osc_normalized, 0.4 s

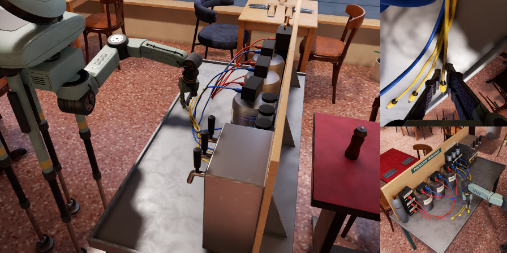R 553 365 27, -19 13 -97, -79 -61 8, 12. Base. Camera 978 -901 922, -24 75 -62, 95 30 0

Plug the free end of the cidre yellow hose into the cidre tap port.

[0.002, -0.001, -0.023, 0.000, 0.000, 0.000, 0.89, 0.000, 0.000, 0.000]
